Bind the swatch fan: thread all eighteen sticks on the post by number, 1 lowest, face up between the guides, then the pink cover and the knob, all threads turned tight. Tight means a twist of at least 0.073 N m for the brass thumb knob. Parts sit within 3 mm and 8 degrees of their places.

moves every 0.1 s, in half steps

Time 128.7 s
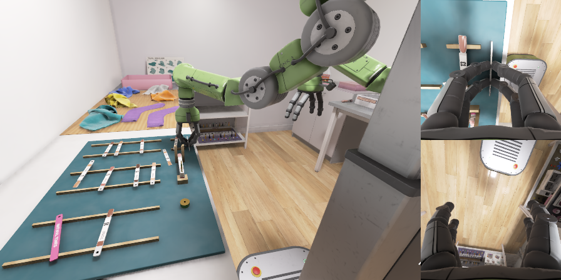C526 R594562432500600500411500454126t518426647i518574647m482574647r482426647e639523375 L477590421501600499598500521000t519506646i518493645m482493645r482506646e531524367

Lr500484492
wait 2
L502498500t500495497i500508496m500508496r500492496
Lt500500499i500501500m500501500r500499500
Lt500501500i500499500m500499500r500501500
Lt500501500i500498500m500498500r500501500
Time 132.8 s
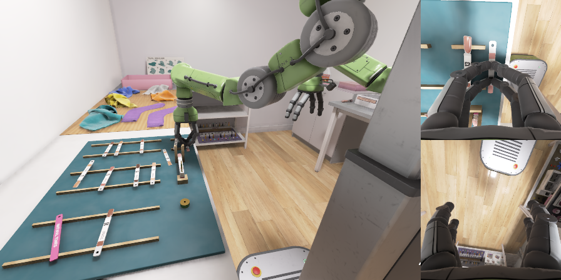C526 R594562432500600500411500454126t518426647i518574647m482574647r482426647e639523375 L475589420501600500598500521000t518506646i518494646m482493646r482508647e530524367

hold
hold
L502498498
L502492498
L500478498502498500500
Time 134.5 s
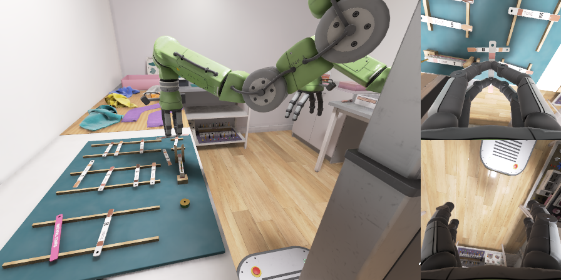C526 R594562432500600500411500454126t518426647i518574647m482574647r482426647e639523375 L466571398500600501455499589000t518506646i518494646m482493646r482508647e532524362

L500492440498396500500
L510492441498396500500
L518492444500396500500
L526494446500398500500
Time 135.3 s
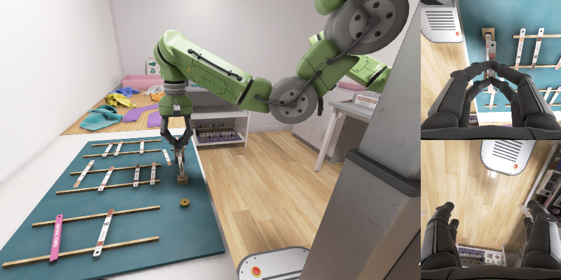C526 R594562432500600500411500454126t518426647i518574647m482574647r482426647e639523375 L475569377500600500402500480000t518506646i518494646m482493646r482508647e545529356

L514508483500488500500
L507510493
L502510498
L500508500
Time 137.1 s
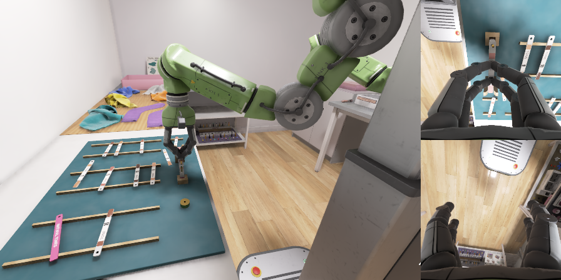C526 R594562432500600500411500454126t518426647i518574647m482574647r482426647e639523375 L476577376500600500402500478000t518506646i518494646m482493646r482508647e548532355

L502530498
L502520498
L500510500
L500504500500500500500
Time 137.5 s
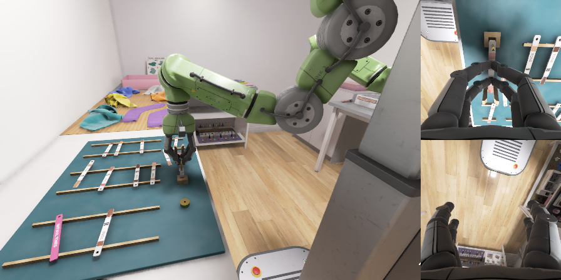C526 R594562432500600500411500454126t518426647i518574647m482574647r482426647e639523375 L476581376500600500402500478000t518506646i518494646m482493646r482508647e548534355

hold
hold
Lt500490495i500516492m500516492r500483492
L502500498t500497498i500507496m500507496r500491496
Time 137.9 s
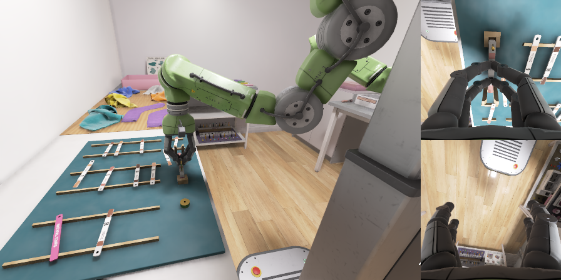C526 R594562432500600500411500454126t518426647i518574647m482574647r482426647e639523375 L476582376500600500402500478000t518506646i518494646m482493646r482508647e548534355

Lt500504500i500497499m500497499r500501499
L500498498t500507500i500494500m500494500r500505500
L498488498i500494501m500493501
L490480497
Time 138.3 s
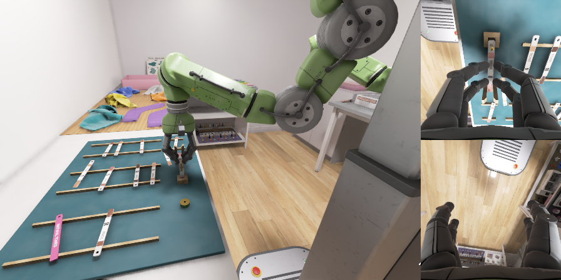C526 R594562432500600500411500454126t518426647i518574647m482574647r482426647e639523375 L475580375500600500402500478007t518512646i518489646m482488646r482512647e548534355

L467484489m500498500
L442494478
L426504472
L426512472
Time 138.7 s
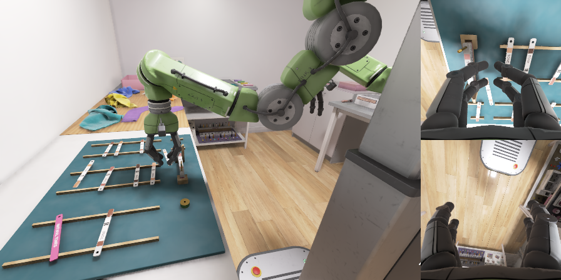C526 R594562432500600500411500454126t518426647i518574647m482574647r482426647e639523375 L463580371500600500402500478009t518513646i518488647m482487646r482513647e538533358

L442516478m500500501
L461518484
L483516492
L498510498
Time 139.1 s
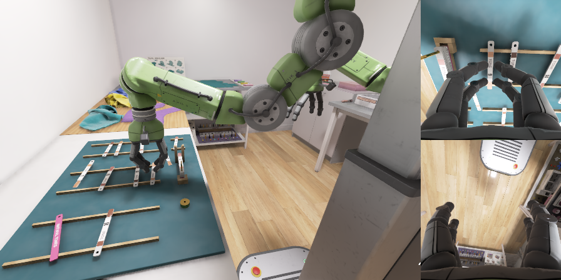C526 R594561432500600500411500454126t518426647i518574647m482574647r482426647e639523375 L455584368501600500402501478009t518513646i518488647m482487647r482513647e530534359

L504506500
L502504498
hold
hold
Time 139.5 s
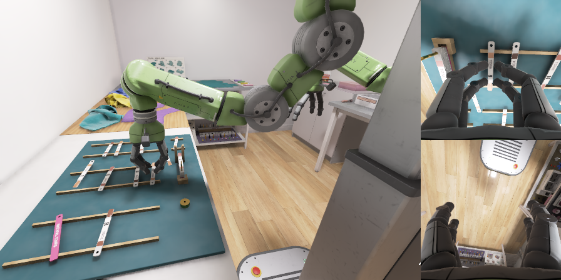C526 R594562432500600500411500454126t518426647i518574647m482574647r482426647e639523375 L455585368500600500402500478009t518513646i518488647m482487647r482513647e531535359

L502500500
hold
L502500500
L502504500500502500500
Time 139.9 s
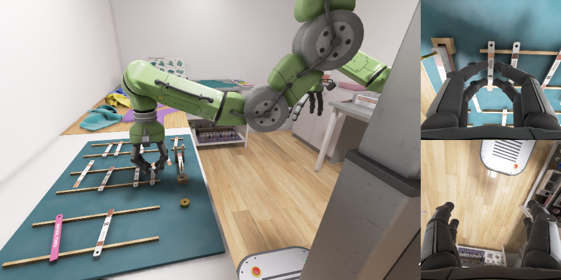C526 R594562432500600500411500454126t518426647i518574647m482574647r482426647e639523375 L455585368500600500402500478009t518513646i518488647m482487647r482513647e531535359

L502510500
L500512498
L500510498
L502506498
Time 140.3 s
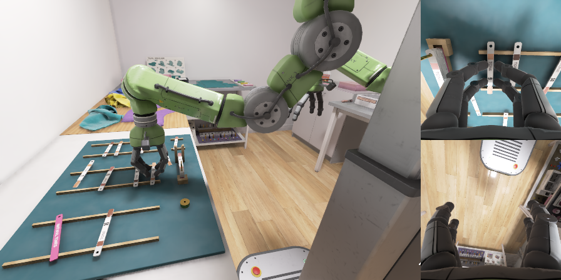C526 R594562432500600500411500454126t518426647i518574647m482574647r482426647e639523375 L455588368500600500402500479009t518513646i518488647m482487647r482513647e531535359

hold
hold
Lt500498501i500503500m500504500r500497500
Lt500496501i500505500m500506500r500495500
Lt500496500i500505500r500495500
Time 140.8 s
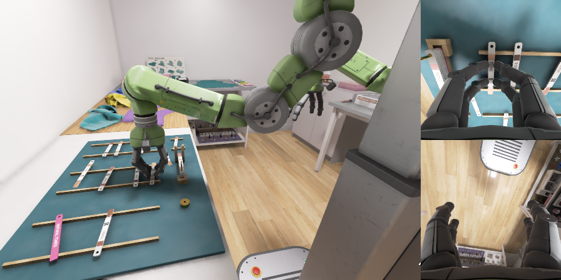C526 R594562432500600500411500454126t518426647i518574647m482574647r482426647e639523375 L455588368500600500402500479005t518511647i518490647m482490648r482511647e531536359

Lt500499499i500501499m500502499r500499499
Lt500495497i500508496m500508496r500493496
Lt500494497i500509496m500510495r500491496
hold
Lt500496499i500507497m500508497r500492497
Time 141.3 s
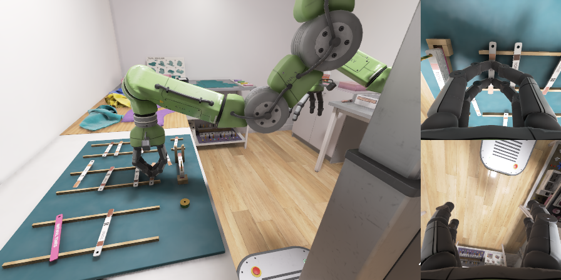C526 R594562432500600500411500454126t518426647i518574647m482574647r482426647e639523375 L455588368500600500402500479000t518507645i518494645m482493646r482509646e531535359

Lt500496498i500508496m500509496r500491496
Lt500495498i500509496m500510496r500489496
Lt500494497i500510495m500511494r500488494
L502500500t500493497i500512494m500513494r500487494
L502486500t500492496i500513493m500514493r500485493
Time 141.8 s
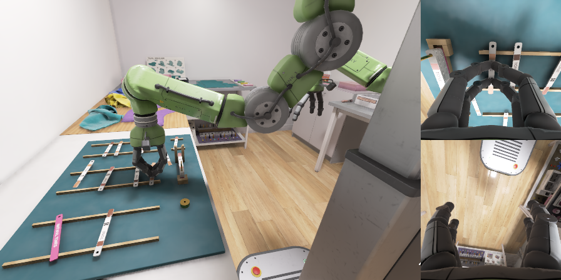C526 R594562432500600500411500454126t518426647i518574647m482574647r482426647e639523375 L455587368500600500402500479000t518507645i518494645m482494646r482509646e531535359

L504466500i500514493m500515492r500484492
L521442506t500491496i500515493m500516492r500483492
L545430515500498500500
L568436521
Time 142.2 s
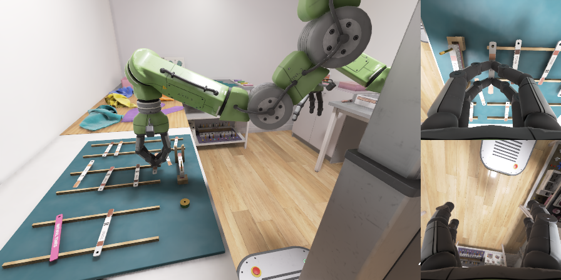C526 R594562432500600500411500454126t518426647i518574647m482574647r482426647e639523375 L460577370500600500402500478000t518507645i518494645m482494646r482509646e534533359

L582450527
L574472524
L556490518
L529502509
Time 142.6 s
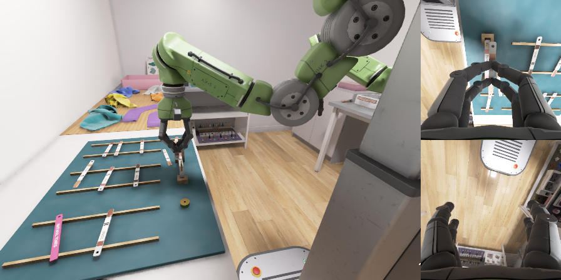C526 R594562432500600500411500454126t518426647i518574647m482574647r482426647e639523375 L475570375499600500402499478000t518507645i518494645m482494646r482509646e546530356

L510508503
L500508500
L500508500500500498500
hold
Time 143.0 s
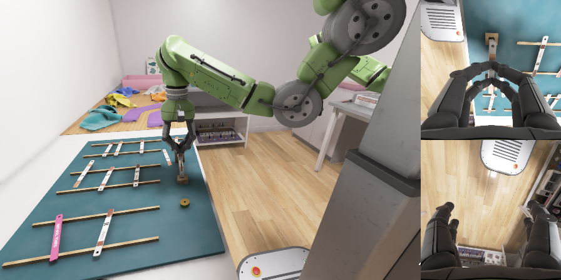C526 R594562432500600500411500454126t518426647i518574647m482574647r482426647e639523375 L476572375500600500402500478000t518507645i518494645m482494646r482509646e547531356

L502502498
hold
hold
hold
L500502500
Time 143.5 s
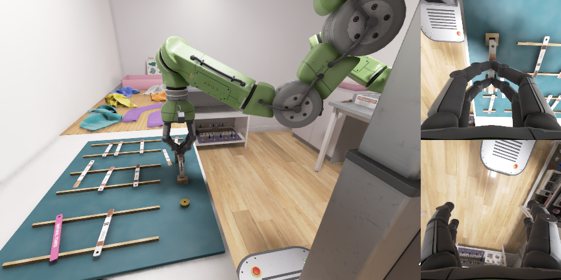C526 R594562432500600500411500454126t518426647i518574647m482574647r482426647e639523375 L476572375500600500402500478000t518507645i518494645m482494646r482509646e547531356

L502504500
L502506500
L502510498
L500518498
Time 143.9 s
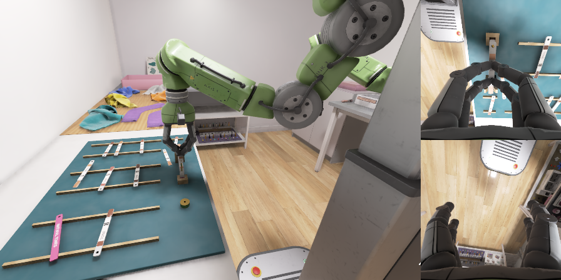C526 R594562432500600500411500454126t518426647i518574647m482574647r482426647e639523375 L476574375501600500402501478000t518507645i518494645m482494646r482509646e547532356

L500526500
L502530500
L502528498
L500518498
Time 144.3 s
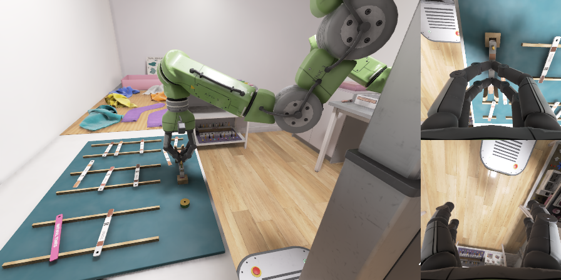C526 R594562432500600500411500454126t518426647i518574647m482574647r482426647e639523375 L476580375501600500402501478000t518507645i518494645m482494646r482509646e548534355

L500510500
hold
hold
hold
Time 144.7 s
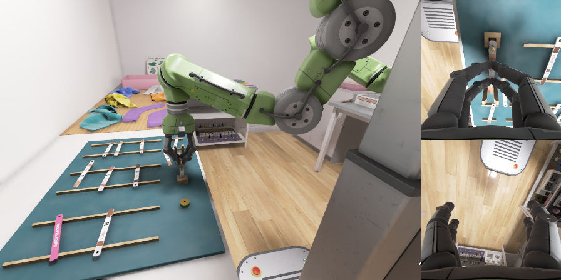C526 R594562432500600500411500454126t518426647i518574647m482574647r482426647e639523375 L476581375501600500402500478000t518507645i518494645m482494646r482509646e548535355

hold
L502500498t500492496i500513494m500514493r500485493
Lt500498498i500505497m500505496r500493496
Lt500505501i500496500m500496500r500501500
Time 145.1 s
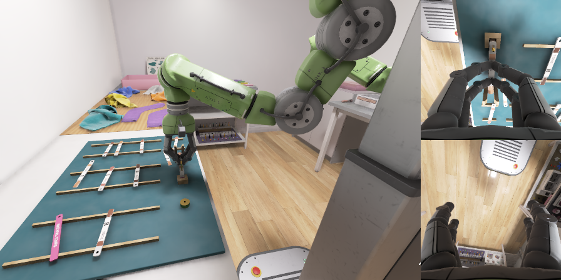C526 R594562432500600500411500454126t518426647i518574647m482574647r482426647e639523375 L476581375500600500402500478000t518507645i518494645m482494645r482509646e548535355

L500498500t500507501i500492501m500492501r500505501
L500484500m500492502r500506501
L500470498r500505501
L502466498m500498500r500502500
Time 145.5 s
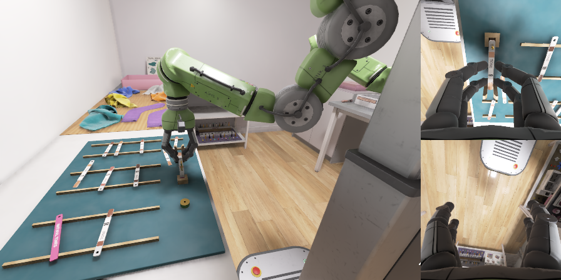C526 R594562432500600500411500454126t518426647i518574647m482574647r482426647e639523375 L476577375500600500402500478011t518514646i518487646m482486647r482514647e548533356

L502468498
L500478500
hold
hold
hold
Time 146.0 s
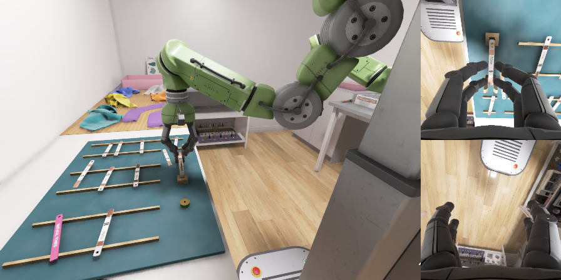C526 R594562432500600500411500454126t518426647i518574647m482574647r482426647e639523375 L476573375500600500402500478011t518514646i518486646m482486646r482514646e547532356

L502496498
L502492498t500496499i500505498m500505498r500495498
L502484498t500499500i500501500m500501500r500499500
L500474500t500496499i500506498m500505498r500494498
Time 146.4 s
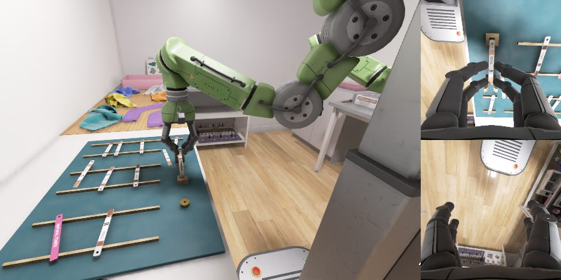C526 R594562432500600500411500454126t518426647i518574647m482574647r482426647e639523375 L476572375500600500402500478007t518511646i518489645m482489645r482511645e547531356

L500466500t500501501i500499501m500499501r500501501
L502460500
L502454500
L500450500t500501500i500498501
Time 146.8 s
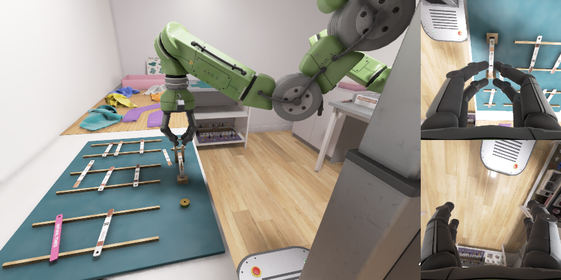C526 R594562432500600500411500454126t518426647i518574647m482574647r482426647e639523375 L476563375500600500402500478008t518512647i518488646m482488646r482512646e546526356

L498448500500506500500
L496452504500518500500
L487470513500542500500
L478492520500566500500
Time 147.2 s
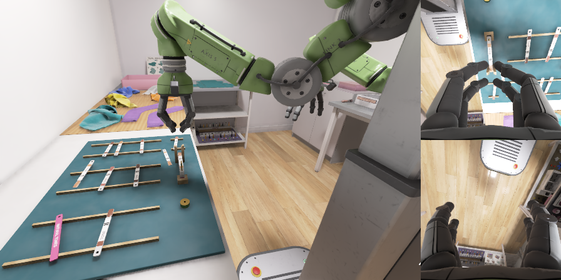C526 R594562432500600500411500454126t518426647i518574647m482574647r482426647e639523375 L475554377500600500400500494009t518513646i518487647m482488646r482512646e543518357

L473514523500586500500
L475530524500598500500
L475536526502604500500
L477536526502606502500
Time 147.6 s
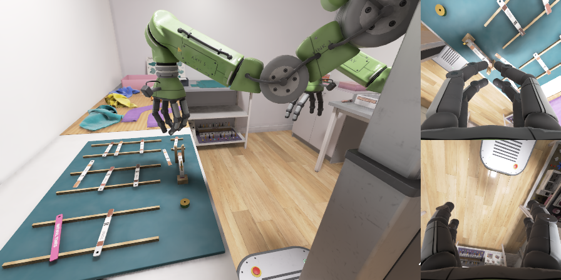C526 R594562432500600500411500454126t518426647i518574647m482574647r482426647e639523375 L469559382501600499420501560009t518513646i518487647m482488646r482512646e538518358

L479536526502606502500
L481538526502604502500
L481538526502604502500
L483538526500604502500
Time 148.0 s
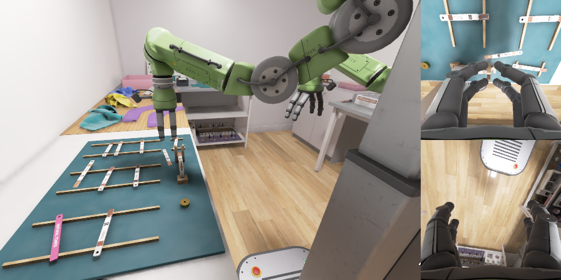C526 R594562432500600500411500454126t518426647i518574647m482574647r482426647e639523375 L464568388500600500487500599009t518513646i518487647m482488646r482512646e534518360

L485538527500606500500
L485538529502606500500
L487536529502602502500
L489536527502594502500
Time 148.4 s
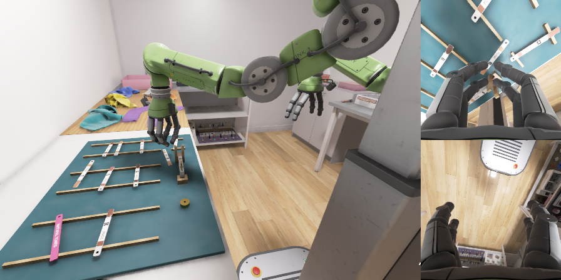C526 R594562432500600500411500454126t518426647i518574647m482574647r482426647e639523375 L461576394500600499562501579009t518513646i518487647m482488646r482512646e530518362

L494534521502574500500
L494528515502552500500
L497520510502530502500
L499516506
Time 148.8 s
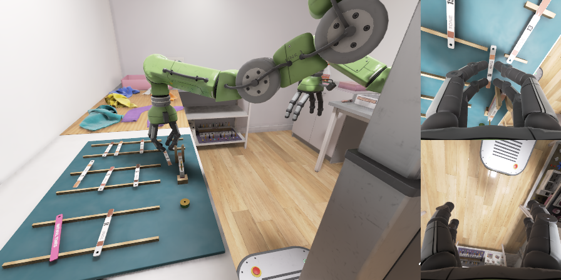C526 R594562432500600500411500454126t518426647i518574647m482574647r482426647e639523375 L459583398500600500589500546009t518513646i518487647m482488646r482512646e528519364

L500512502500502500500
L502512498
L502508498
L502504498
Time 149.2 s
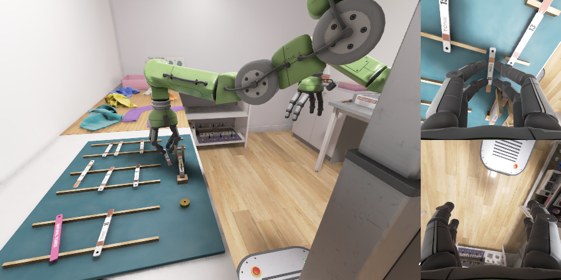C526 R594562432500600500411500454126t518426647i518574647m482574647r482426647e639523375 L459586399500600500589500545009t518513646i518487647m482488646r482512646e527520364

hold
L502500498
hold
hold
L502506498500506500500
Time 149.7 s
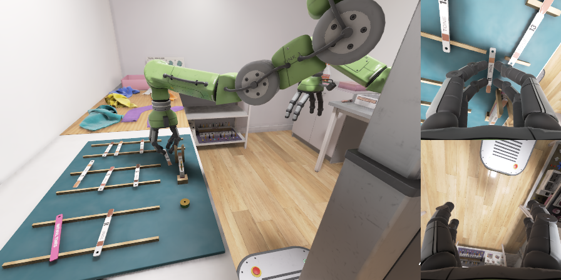C526 R594562432500600500411500454126t518426647i518574647m482574647r482426647e639523375 L459586399500600500589500545009t518513646i518487647m482488646r482512646e527521364

L502514496500514500500
L502518496
L502516498
hold
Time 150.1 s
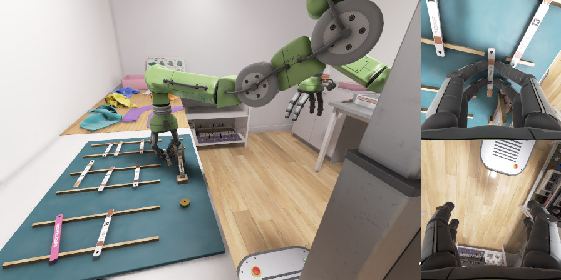C526 R594561432500600500411500454126t518426647i518574647m482574647r482426647e639523375 L459590398500600500592500540009t518513646i518488646m482488646r482512646e528522364

L502502498
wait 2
Lt500495500i500505500m500504500r500496500
hold
Lr500495500
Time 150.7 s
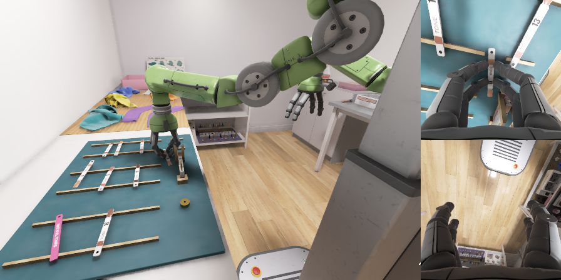C526 R594562432500600500411500454126t518426647i518574647m482574647r482426647e639523375 L459590398500600500592500540004t518509647i518489647m482490646r482510646e528522364

L504502500500500500500t500495500i500506500m500504500r500495500
L504502500m500504500r500495500
Li500506499m500504500
Lt500497498i500508496m500506497r500494497
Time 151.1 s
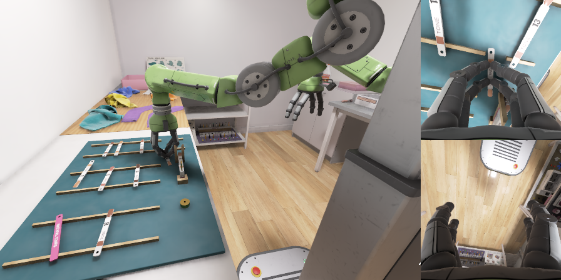C526 R594561432500600500411500454126t518426647i518574647m482574647r482426647e639523375 L459589398499600500592501540000t518505647i518491648m482492647r482507647e528522364

Lt500493495i500514492m500513493r500488493
Lt500489494i500518490m500518490r500483490
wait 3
L502498498
L502496498
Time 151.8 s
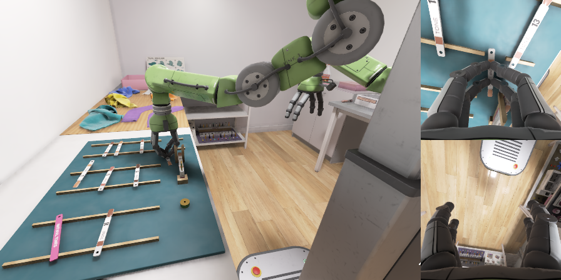C526 R594562432500600500411500454126t518426647i518574647m482574647r482426647e639523375 L459589398500600500592500540000t518505646i518493646m482493646r482507646e528522364

L502490498
L502484498
L502482498
L502480498
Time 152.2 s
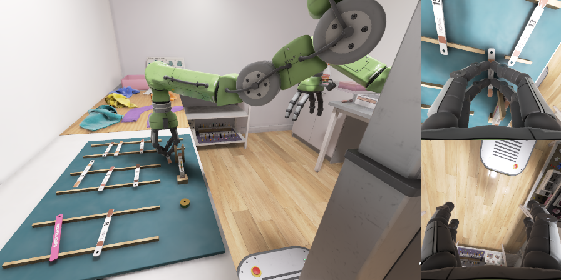C526 R594562432500600500411500454126t518426647i518574647m482574647r482426647e639523375 L459587398500600500592500540000t518505646i518493646m482493646r482507646e528521364

L502478498
L500474500
L500472500
L502470498
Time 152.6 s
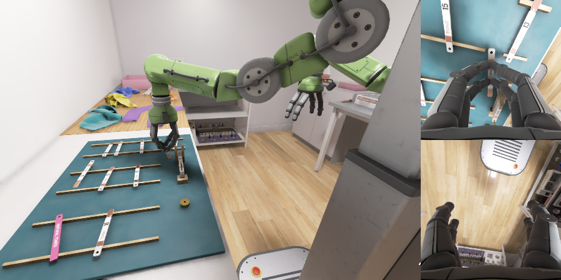C526 R594562432500600500411500454126t518426647i518574647m482574647r482426647e639523375 L459582398500600500592500540000t518505646i518493646m482493646r482507646e528519364

L503470494
L503470494
L503470492
L505470488
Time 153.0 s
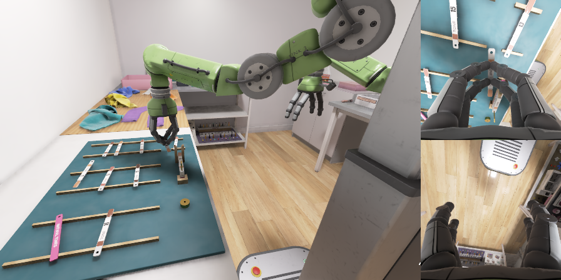C526 R594562432500600500411500454126t518426647i518574647m482574647r482426647e639523375 L459575397500600500592500540000t518505646i518493646m482493646r482507646e529516363

L508474485
L510480481500496500500
L509484475500484500500
L509488471500466500500
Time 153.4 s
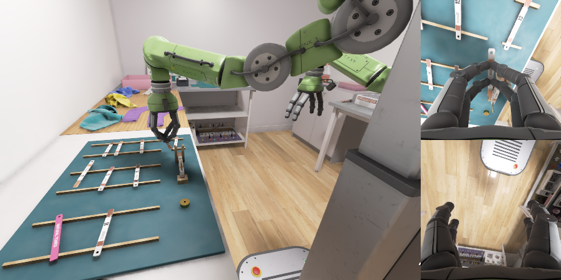C526 R594562432500600500411500454126t518426647i518574647m482574647r482426647e639523375 L461571393500600500589500545000t518505646i518493646m482493646r482507646e531512362

L511494471500444500500e515522492
L513496471500420500500
L515496473500406498500
L517494474500400498500
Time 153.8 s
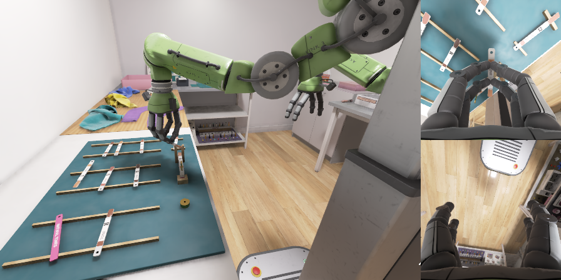C526 R594561432500600500411500454126t518426647i518574647m482574647r482426647e639524375 L463569387500600500552500585000t518505646i518493646m482493646r482507646e535516360

L519498474498398500500
L519498474498398500500
L519496476500398500500
L519496476500398500500
